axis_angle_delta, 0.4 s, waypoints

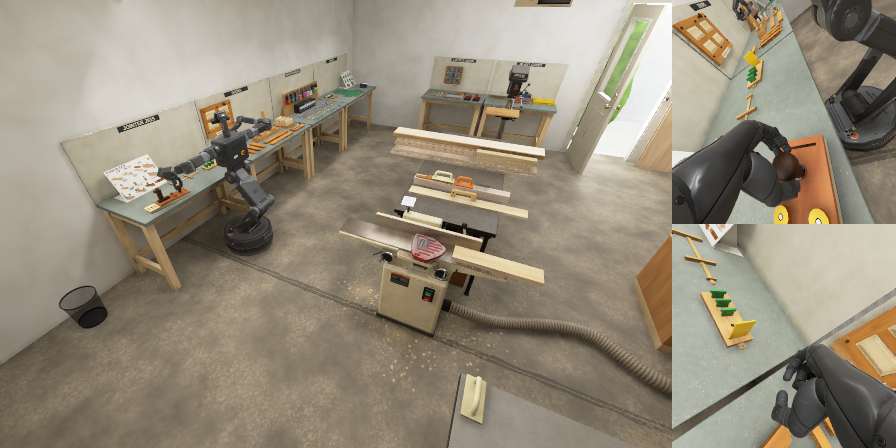R 339 -431 1067, 0 1 -100, 88 48 0, 6, tips 18 32 106, 18 62 108, 6 43 74, -10 40 66, -22 39 59. L 227 477 942, -1 0 -100, -26 97 0, 40, tips 15 -17 124, 24 -71 125, 5 -74 125, -10 -43 56, -22 -42 51. Base. Camera -2078 2027 2289, 35 -72 -59, -90 -43 -1

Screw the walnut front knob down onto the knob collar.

right position: 0.1 0.0 -0.1; gripper: 0.6; thumb: 0.0 -0.1 0.0; index: 0.0 0.0 0.0; middle: 0.0 0.0 0.0; ring: 0.0 0.0 0.0; little: 0.0 0.0 0.0
left position: 0.1 -0.1 0.1; rotation: 0.00 -0.02 1.00 48.1; gripper: 4.0; thumb: 0.0 0.0 0.0; index: 0.0 0.0 0.0; middle: 0.0 0.0 0.0; ring: 0.0 0.0 0.0; little: 0.0 0.0 0.0
base: 0.0 0.0 0.0
